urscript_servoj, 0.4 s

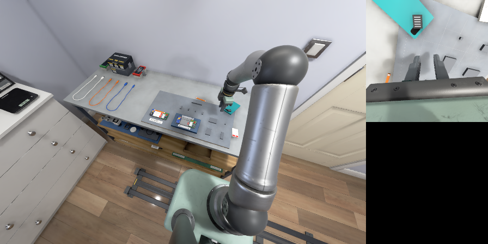R joints -13 40 -1 96 4 48 76, 560 115 72, -8 2 -100, -92 -39 6, 26. Torso joints 489. Base. Camera -3 174 706, 50 18 -85, 34 -94 0
servoj([-0.2219, 0.6922, -0.0240, 1.6835, 0.0658, 0.8385, 1.3244])
rq_move(195)
set_torso([0.489])
set_base([0.000, 0.000, 0.0000])

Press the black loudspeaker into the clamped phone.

servoj([-0.1330, 0.7668, -0.0512, 1.5688, 0.0844, 0.8955, 1.2816])
